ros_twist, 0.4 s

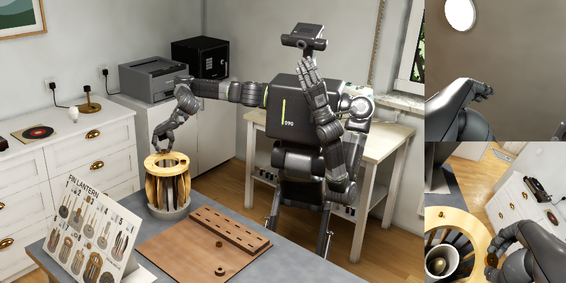R 307 -496 1082, 0 0 -100, 32 -95 0, 17, tips 15 30 124, 24 63 125, 7 62 125, -10 43 56, -22 42 51. L 220 38 1453, -58 -62 53, -64 -4 -76, 96, tips 15 12 123, 21 -106 124, 4 -106 125, -13 -107 122, -28 -104 102. Base. Camera 1668 295 1885, -83 -35 -44, -39 92 0

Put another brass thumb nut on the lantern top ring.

right_twist: {linear: {x: -0.001, y: -0.001, z: -0.002}, angular: {x: 0.00, y: -0.01, z: -0.02}}
right_gripper: {position: 0.024}
right_thumb: {thumb_x: -0.002, thumb_y: -0.018, thumb_z: 0.003}
right_index: {index_x: 0.001, index_y: 0.015, index_z: 0.001}
right_middle: {middle_x: 0.000, middle_y: 0.014, middle_z: 0.003}
right_ring: {ring_x: 0.000, ring_y: 0.000, ring_z: 0.000}
right_little: {little_x: 0.000, little_y: 0.000, little_z: 0.000}
left_twist: {linear: {x: -0.001, y: 0.000, z: 0.000}, angular: {x: 0.00, y: 0.00, z: 0.00}}
left_gripper: {position: 0.096}
left_thumb: {thumb_x: 0.000, thumb_y: 0.000, thumb_z: 0.000}
left_index: {index_x: 0.000, index_y: 0.000, index_z: 0.000}
left_middle: {middle_x: 0.000, middle_y: 0.000, middle_z: 0.000}
left_ring: {ring_x: 0.000, ring_y: 0.000, ring_z: 0.000}
left_little: {little_x: 0.000, little_y: 0.000, little_z: 0.000}
cmd_vel: {linear: {x: 0.000, y: 0.000}, angular: {z: 0.000}}
